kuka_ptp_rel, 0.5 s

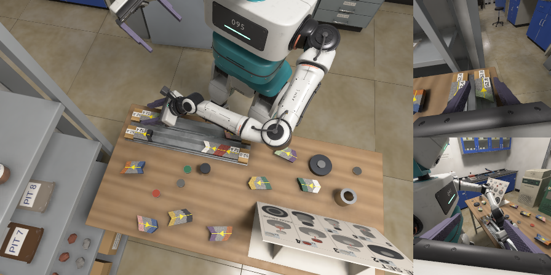R joints 19 58 21 125 -45 90 -16, 293 -188 354, 1 92 -40, 96 -11 -25, 128. L joints 72 12 -98 95 -136 35 37, 464 -188 53, 32 -71 -63, -91 -41 0, 68. Torso joints 395. Base. Camera 725 333 1032, -30 -25 -92, -61 79 -2

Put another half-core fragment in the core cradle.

R: PTP_REL {A1 0.19, A2 0.11, A3 -0.10, A4 -0.08, A5 0.09, A6 -0.03, A7 0.05}
L: PTP_REL {A1 9.63, A2 16.82, A3 -3.07, A4 13.75, A5 14.52, A6 -2.93, A7 -10.38}
SET_torso({t1 -0.8})
